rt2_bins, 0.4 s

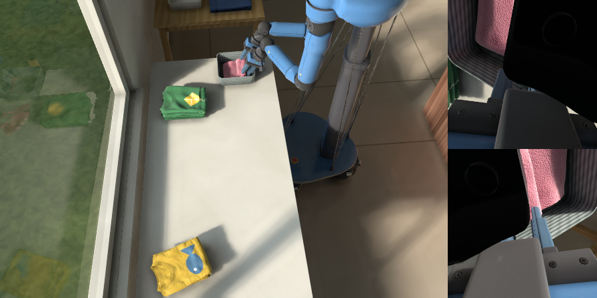R 469 -109 62, 46 19 -87, 84 23 49, 26. L 437 -6 61, 49 11 -87, -82 -29 -50, 26. Base. Camera 74 1578 1676, 18 -54 -83, -97 -25 -5

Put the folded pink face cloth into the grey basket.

0 120 125 143 128 128 128 183 121 126 143 128 128 128 183 128 128 128
